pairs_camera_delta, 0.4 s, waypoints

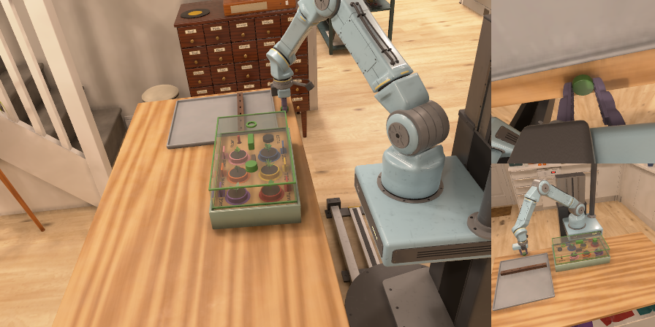R 140 -198 1546, 11 81 57, -3 -57 82, 28. Base. Camera 760, -11 -81 -57

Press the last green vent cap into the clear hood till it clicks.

position x=-4 y=-20 z=-16 rotation rx=+0.1 ry=+0.0 rz=+0.0 grip=-10 | base forward=+0 left=+0 turn_left=+0.0
